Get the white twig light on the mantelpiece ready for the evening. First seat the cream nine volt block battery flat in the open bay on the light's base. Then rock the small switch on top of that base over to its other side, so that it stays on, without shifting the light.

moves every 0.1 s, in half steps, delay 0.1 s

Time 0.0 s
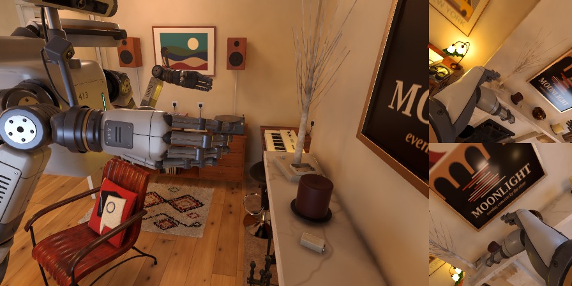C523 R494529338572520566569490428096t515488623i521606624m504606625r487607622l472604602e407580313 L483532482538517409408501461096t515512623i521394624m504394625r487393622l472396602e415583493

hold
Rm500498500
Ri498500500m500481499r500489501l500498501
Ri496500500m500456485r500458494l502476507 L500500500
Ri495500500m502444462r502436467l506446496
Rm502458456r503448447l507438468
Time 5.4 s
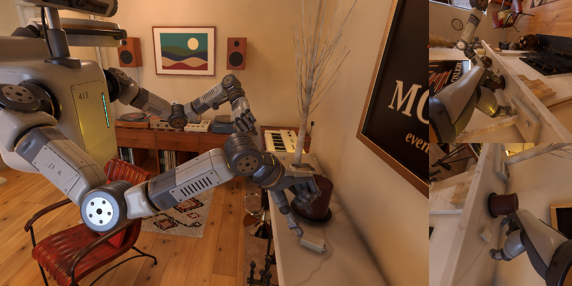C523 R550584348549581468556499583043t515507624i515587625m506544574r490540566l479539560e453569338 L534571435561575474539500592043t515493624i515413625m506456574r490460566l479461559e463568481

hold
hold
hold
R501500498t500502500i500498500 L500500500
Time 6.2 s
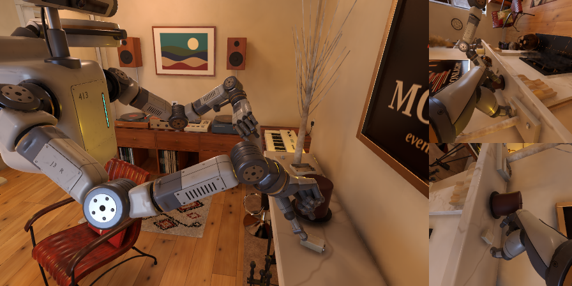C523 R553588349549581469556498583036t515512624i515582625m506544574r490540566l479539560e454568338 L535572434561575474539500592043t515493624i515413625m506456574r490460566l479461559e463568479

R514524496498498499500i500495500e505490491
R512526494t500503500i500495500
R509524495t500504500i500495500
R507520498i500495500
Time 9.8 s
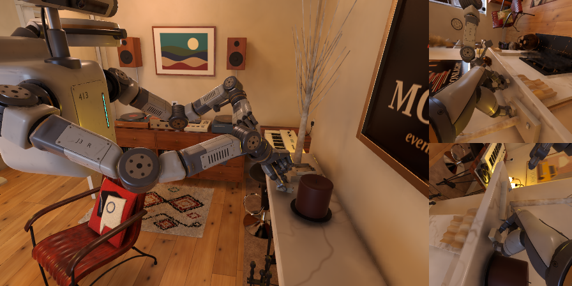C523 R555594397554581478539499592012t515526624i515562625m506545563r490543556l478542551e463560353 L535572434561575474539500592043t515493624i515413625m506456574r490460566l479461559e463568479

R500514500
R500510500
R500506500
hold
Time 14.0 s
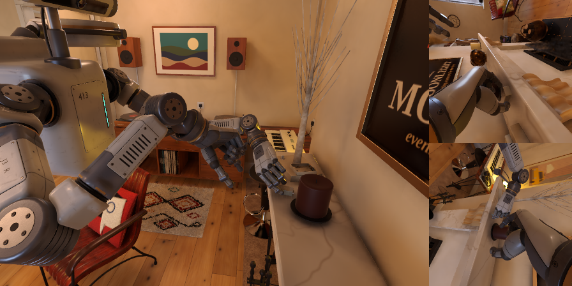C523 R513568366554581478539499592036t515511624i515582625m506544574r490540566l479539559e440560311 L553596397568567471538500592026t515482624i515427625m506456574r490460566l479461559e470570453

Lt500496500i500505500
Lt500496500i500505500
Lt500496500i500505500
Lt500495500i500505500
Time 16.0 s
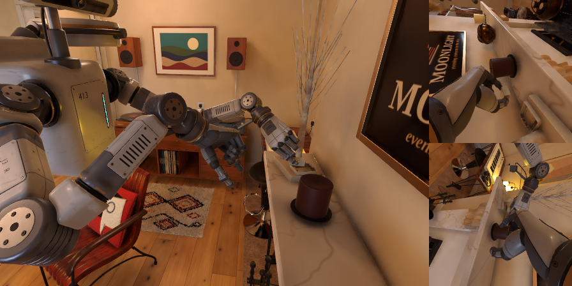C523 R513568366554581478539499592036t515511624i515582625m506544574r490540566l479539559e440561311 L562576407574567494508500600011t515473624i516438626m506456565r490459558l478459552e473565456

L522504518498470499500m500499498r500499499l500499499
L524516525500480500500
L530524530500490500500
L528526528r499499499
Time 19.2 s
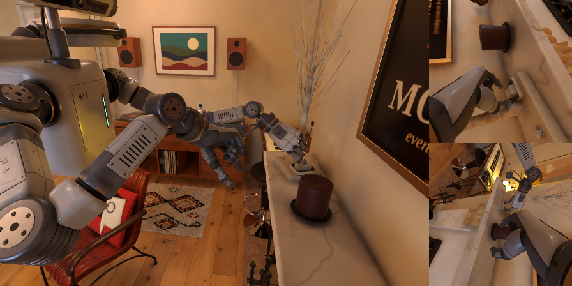C523 R513568366554581478539499592036t515511624i515582625m506544574r490540566l479539559e440560311 L572583420570569519474500597019t515477625i515431626m507456565r490458558l478459553e474564456

L500496500502466507500m500500506r500501503l501502503
L502496501502466507500i500501500m500500502r500500502l501501503
L500498500504466508500m500500502r500500502
L500498500504464508500m500500502r500501503
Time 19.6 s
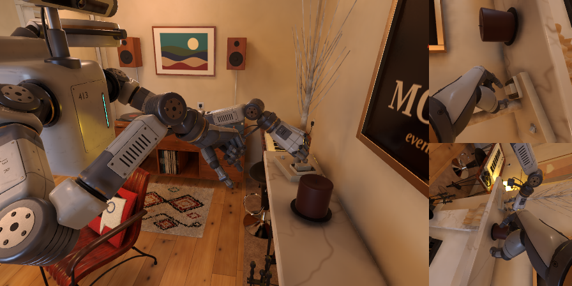C523 R513567366554581478539499592036t515511624i515582625m506544574r490540566l479539559e440560311 L572583421559572537451496587018t515476625i516430626m507456572r490460562l479461557e474563451

L502498501502466507500r500500502l500500502
L502500501502466507500r500500502
L502502501503470505500
L499506502502480504500
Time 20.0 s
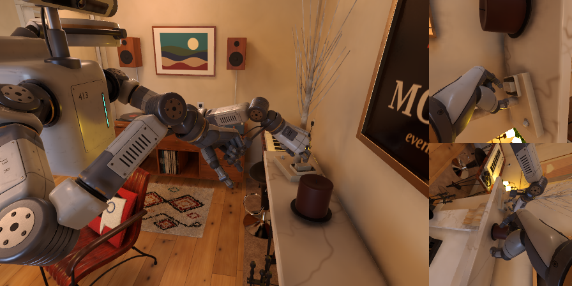C523 R513567366554581478539499592036t515511624i515582625m506544574r490540566l479539559e440560311 L572583422544574551431491571017t515476625i516431626m507456574r490460565l479461559e476559444

L496514505500490503500
L497520503
L499522502
L500522500
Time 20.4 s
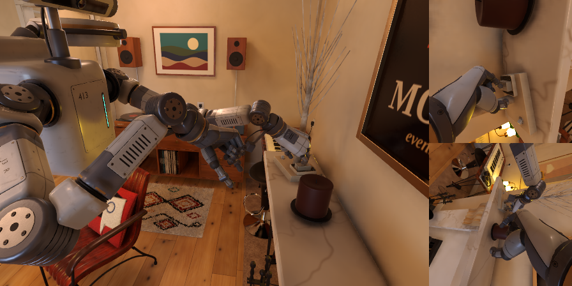C523 R513567366554581478539499592036t515511624i515582625m506544574r490540566l479539559e440561311 L571585422539574555426490566017t515476625i515432626m507456574r490460566l479461560e476558442

L499530502i500499500
L499536502
L499540504i500498500
L496540505i500496501
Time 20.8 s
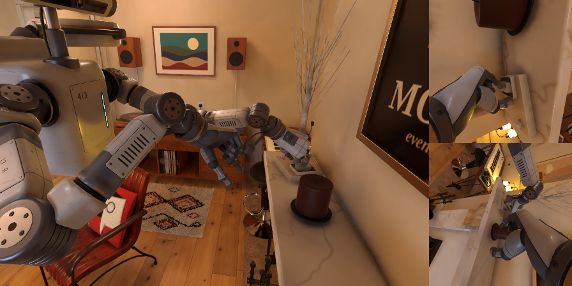C523 R512567366555581478539499592036t515511624i515582625m506544574r490540566l479539559e440560311 L572586422541573554426493567016t515476625i515434625m507456574r490460566l479461560e476559442

hold
L498538506502498510500i500495501
hold
L497538507i501494501
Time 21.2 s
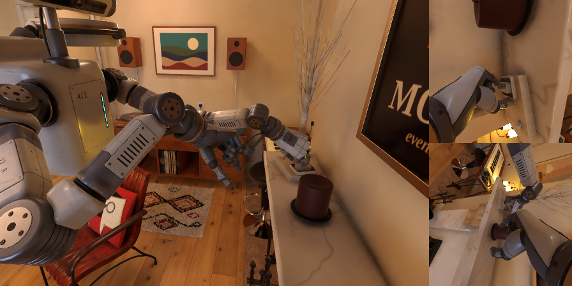C523 R512567366555581478539499592036t515511624i515582625m506544574r490540566l479539559e440561311 L572586422542573554425493566016t515476625i515434624m507456574r490460566l479461560e476559441

hold
L497542507i501493502
L497546507
L497550507
L497554507i501492503
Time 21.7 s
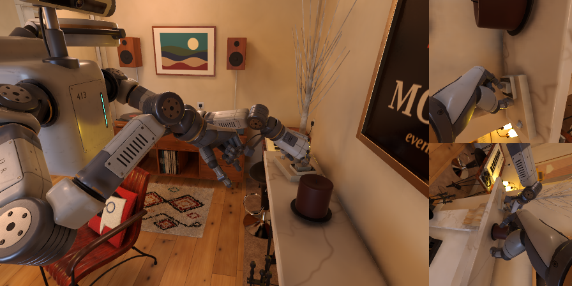C523 R512567366555581478539499592036t515511624i515582625m506544574r490540566l479539559e440561311 L572586422543572554425494566016t515476625i515433624m507456574r490460566l479461560e476559441

Li501491503
hold
Li501489502
hold
L495552509i501488502
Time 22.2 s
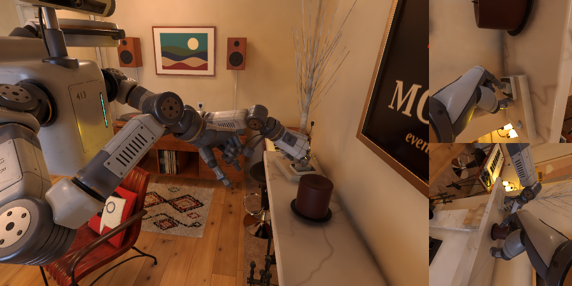C523 R511567366555581478539499592036t515511624i515582625m506544574r490540566l479539559e440561311 L572586422543572554425495566016t515476625i515434625m507456574r490460566l479461560e476559441

L497534507i502487502
L498516506i502487502
L499500507
L499490507
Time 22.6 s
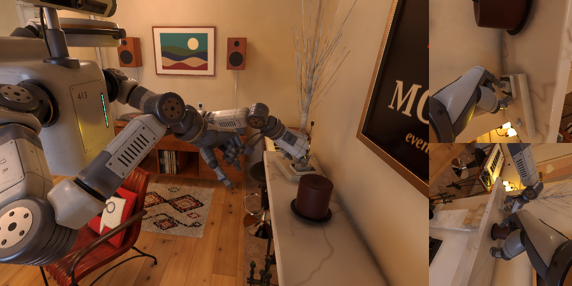C523 R512567366555581478539499592036t515511624i515582625m506544574r490540566l479539559e440561311 L571586422540573555425492566018t515476625i515430626m507456574r490460566l479461560e476559442

L498492512
L496496515i500501500
L496508512i499508499
L499516504i498509498
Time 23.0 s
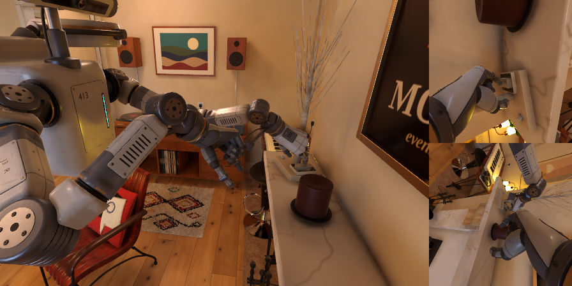C523 R513567366554581478539499592036t515511624i515582625m506544574r490540566l479539559e440561311 L570585425539574555425490566022t515476625i516422627m507456574r490460566l479461560e476559443

L502524501
L499532502i500505499
L496538505
L496544505i501503500
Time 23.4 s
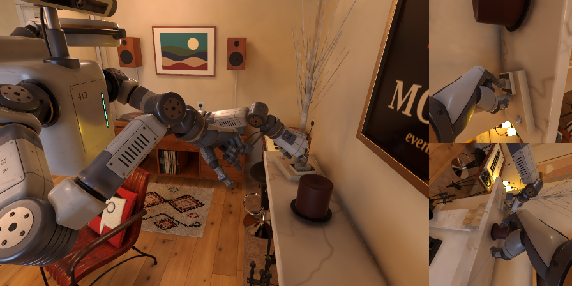C523 R512567366555581478539499592036t515511624i515582625m506544574r490540566l479539559e440560311 L571586425541573555426492566018t515476625i514430625m507456574r490460566l479461560e476560443

L496544505
hold
L495544506i501500501
hold
L495542506t500506500i501492501
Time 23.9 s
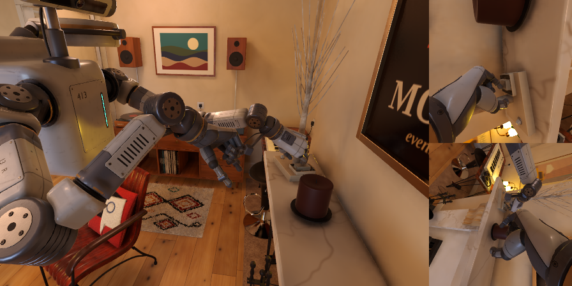C523 R512567366555581478539499592036t515511624i515582625m506544574r490540566l479539559e440561311 L571587424543572554426494566016t515476625i515433625m507456574r490460566l479461560e475561443

L496528505501500508500t500518500i502477501
L497512503501500506500t500523500i502467500
L499494502500504503500i503464498
L497482503500508500500i505471496
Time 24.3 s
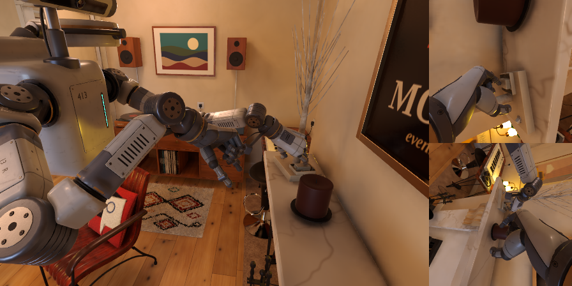C523 R512567366555581478539499592036t515511624i515582625m506544574r490540566l479539559e440561311 L571586425543573554426494567045t515494625i514412626m507456574r490460566l479461560e475562444

L491480508500516497500i502491498
L483486515498524496500i498507502
L480494518498530496500i497513503e484524554
L482498519500530497500
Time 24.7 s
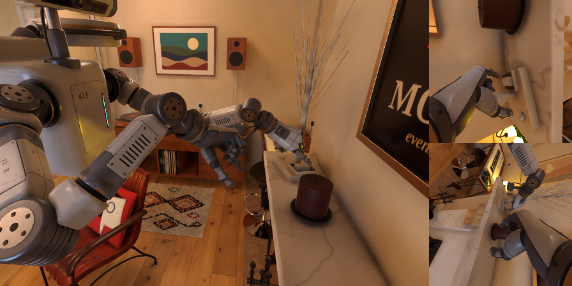C523 R512567366554581478539499592036t515511624i515582625m506544574r490540566l479539559e440560311 L569583427551572547436496577057t515500625i516399624m507456574r490460566l479461560e473565450

L485500519500528497500
L488500518498528496500i500502500
L490500522498530496500
L493502528500530497500
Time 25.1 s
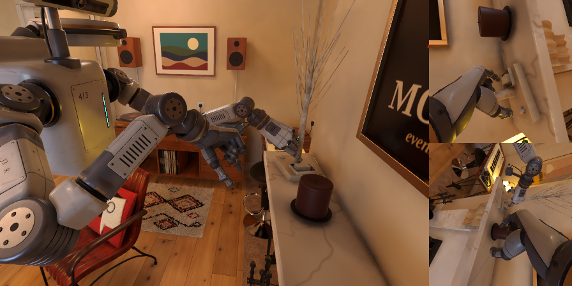C523 R513567366554581478539499592036t515511624i515582625m506544574r490540566l479539559e440560311 L566583430563570534454498589053t515500625i515407626m507456574r490460566l479461560e470569461

L499506530500528497500
L503508528498526496500
L502514523497520497500
L501518514498514499500
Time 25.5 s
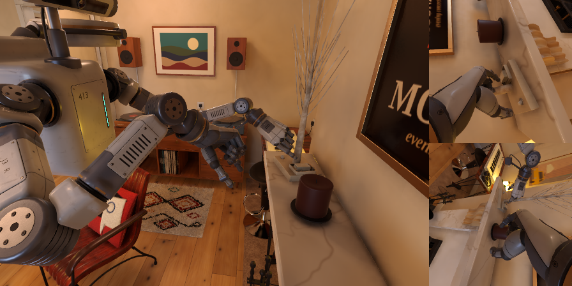C523 R513567366554581478539499592036t515511624i515582625m506544574r490540566l479539559e440560311 L566584436570569519473500596053t515500625i515407625m507456574r490460566l479461560e468569469

L499522507
L499522502
L500520500
L498518499
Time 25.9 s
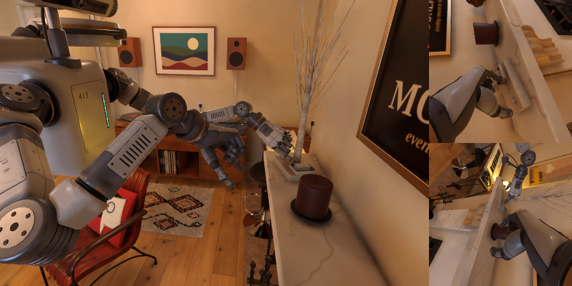C523 R513567366554581478539499592036t515511624i515582625m506544574r490540566l479539559e440560311 L566588437571568516478500597053t515500625i515407625m507456574r490460566l479461560e467569471

L497518500
L497518500
L497522500
L497524500
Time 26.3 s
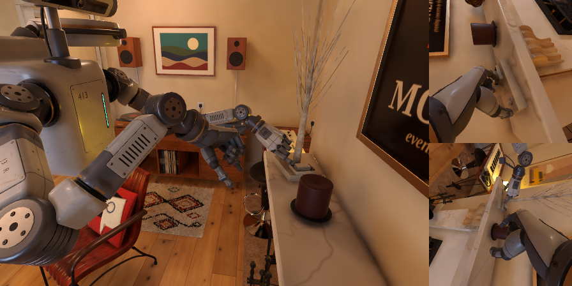C523 R512567366554581478539499592036t515511624i515582625m506544574r490540566l479539559e440560311 L566591437572568515478501598054t515500625i514405625m507456574r490460566l479461560e466571471

L499520502
Li504504501
hold
Li505505502
Li506505502
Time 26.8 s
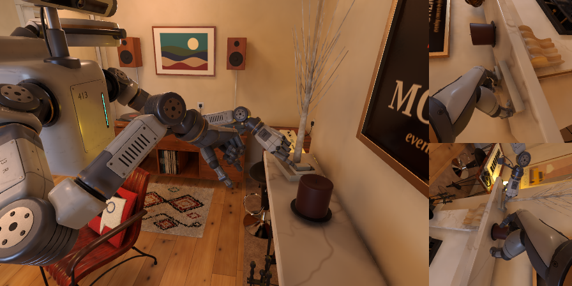C523 R512567366554581478539499592036t515511624i515582625m506544574r490540566l479539559e440560311 L566592437572567515478502597054t515500625i512405625m507456574r490460566l479461560e465571470

hold
Li506504501
Li506504501
hold
Li506503501
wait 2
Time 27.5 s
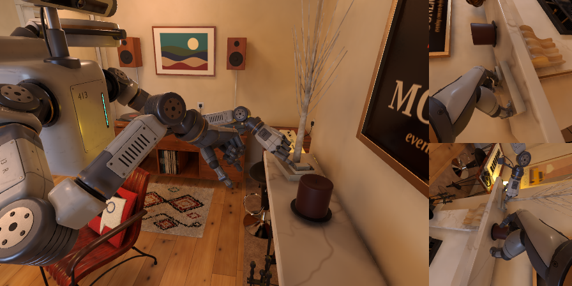C523 R512567366554581478539499592036t515511624i515582625m506544574r490540566l479539559e440560311 L566591437573567515478503597053t515500625i515408626m507456574r490460566l479461560e465571471

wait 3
Li506503500
hold
hold
Li505502501
hold
Li505501501
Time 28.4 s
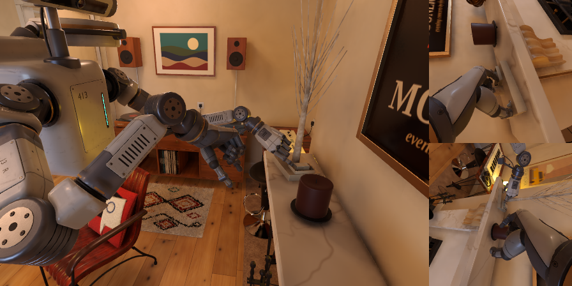C523 R512567366555581478539499592036t515511624i515582625m506544574r490540566l479539559e440560311 L566591437573567515478503597053t515500625i516408625m507456574r490460566l479461560e465571471

hold
L499520502
hold
hold
Li504501501
hold
hold
Li504501501
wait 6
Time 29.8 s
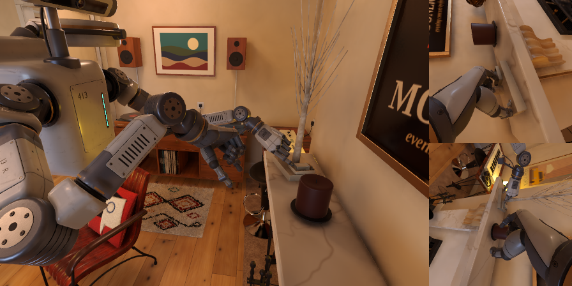C523 R512567366555581478539499592036t515511624i515582625m506544574r490540566l479539559e440560311 L566591437573567515478503597054t515500625i515406626m507456574r490460566l479461560e465571471

Li503502501
hold
hold
Li504503500
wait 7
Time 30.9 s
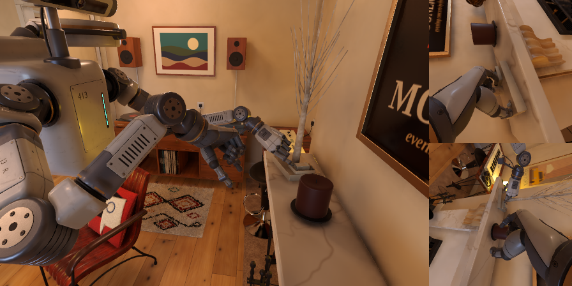C523 R512567366555581478539499592036t515511624i515582625m506544574r490540566l479539559e440560311 L566591437572567515478503597053t515500625i515408625m507456574r490460566l479461560e465571471

Lt500489500i501502501
hold
Lt500489500i501501500
Lt500498500i502510501
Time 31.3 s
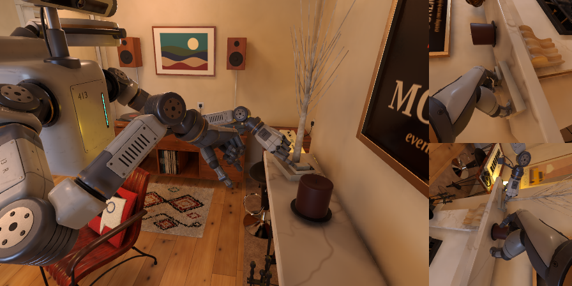C523 R512567366554581478539499592036t515511624i515582625m506544574r490540566l479539559e440560311 L566592437572567515478503597048t515494625i513406625m507456574r490460566l479461560e465571471

Lt501488500i503523500m500500498r500499498l501499498
Lt502476498i505535498m500500497r500500497
Lt502471497i505535497m500500497l501500497
Lt502469496i506535497m500500497r500500497l500500497
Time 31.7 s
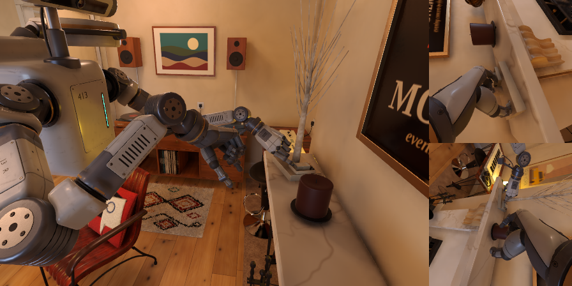C523 R512567366554581478539499592036t515511624i515582625m506544574r490540566l479539559e440560311 L566592436572568515478502597046t514494625i512410625m507456572r490460564l479460558e465571470

L497516503t504472496i506533496m500500497r500500497
L499516502i505532496m500500497l500500498
L498516499m500500497r500500497l501499498
L499518494
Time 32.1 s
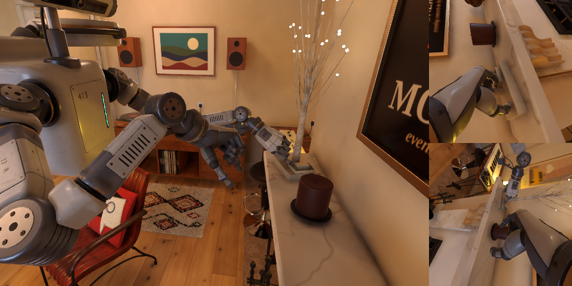C523 R512567366554581478539499592036t515511624i515582625m506544574r490540566l479539559e440560311 L566591436572567515478502597041t512490624i513413625m507456568r490460560l479460555e465571470

L499516494m500500497r500499497l500499498
L498516496
Lt506471496m500500497l500500498
hold
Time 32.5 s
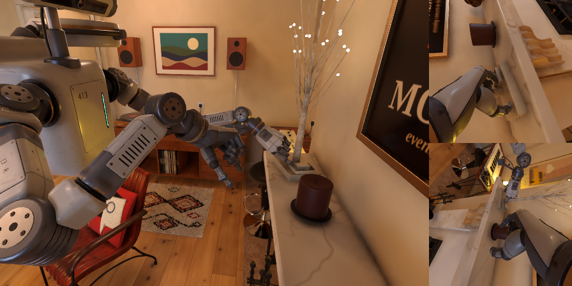C523 R512567366554581478539499592036t515511624i515582625m506544574r490540566l479539559e440560311 L566591435572567516477501597041t512491624i513413625m507456565r490459558l479459553e466571470

Lm500499498r499499499l500499499
Lt503485499i503516500m500499500r500499500
L499516502t499500500i500501500m500500501r500500501l500500501
L500510503t500502500i500498500r500501501
L499498504t500503500i500497500
L499484504
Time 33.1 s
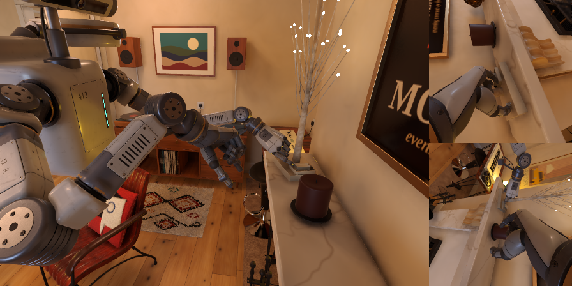C523 R512567366554581478539499592036t515511624i515582625m506544574r490540566l479539559e440560311 L566591435572568516478501597044t512492624i512412625m507456564r490459558l478459552e466571470

L499468502
L491454498i500499500
L478448495t501502500i501500500m500501503r500500502l500500501
L466450491500494500500t502502500i502500500m500500506r500500504
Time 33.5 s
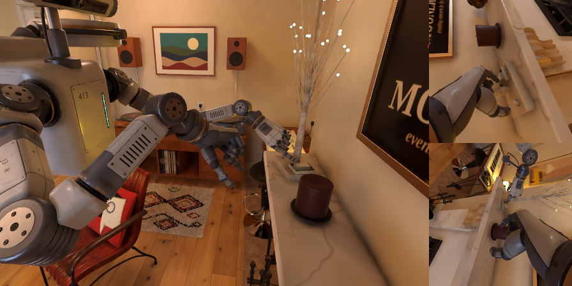C523 R513567366554581478539499592036t515511624i515582625m506544574r490540566l479539559e440560311 L564584435571568516478500597046t512494624i512409625m507456564r490459558l478459553e466569471

L453464488500482500500t502502500m500501507r500501504l501503503
L441476483500474500500t502501500m500500506r500502503l501502504
L427478479502470501500i501500500m500500504r500501503
L422480478502470501500
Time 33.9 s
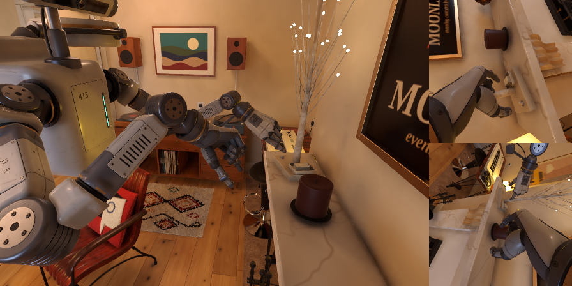C523 R513567366554581478539499592036t515511624i515582625m506544574r490540566l479539559e440560311 L553576433568568527464500593048t514496625i514410625m507457572r490461562l479462556e463572473

L431482480500472500500m500500502l500500502e484526479
L441484483499476502500r500499502
L455486486499482502500
L471492492502488501500l500499501
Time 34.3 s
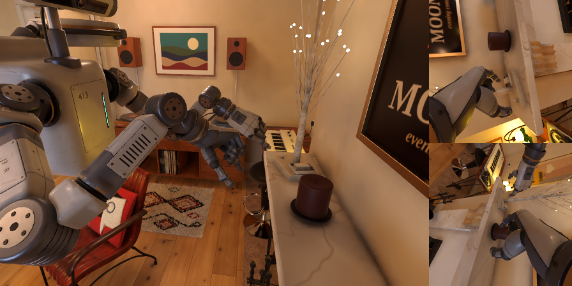C523 R513567366554581478539499592036t515511624i515582625m506544574r490540566l479539559e440560311 L538572430562568539446501584048t515496625i515410625m507457574r490460565l479461558e459578470

L485498496
hold
L501500498500500500500
L503500500
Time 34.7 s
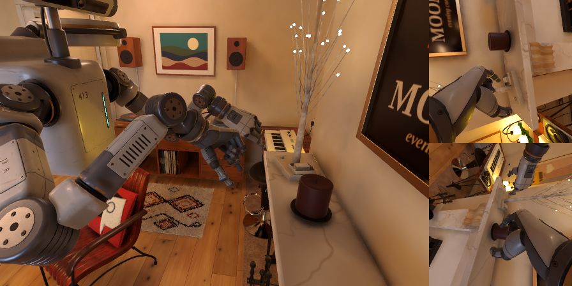C523 R513567366554581478539499592036t515511624i515582625m506544574r490540566l479539559e440560311 L535572429560568542443500582048t515496625i515410625m507457574r490460566l478461559e459578469

hold
hold
hold
hold
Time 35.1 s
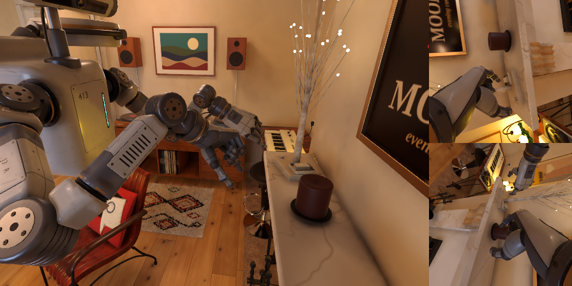C523 R513567366554581478539499592036t515511624i515582625m506544574r490540566l479539559e440560311 L535572429560568542443500582048t515496625i515410625m507457574r490460566l478461559e459578468

hold
hold
hold
hold
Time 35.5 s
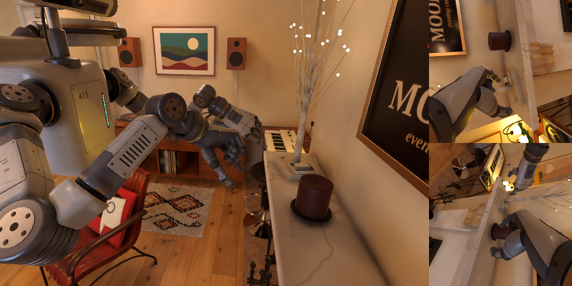C523 R513568366554581478539499592036t515511624i515582625m506544574r490540566l479539559e440560311 L535572429560568542443500582048t515496625i515410625m507457574r490460566l478461559e459578468

done
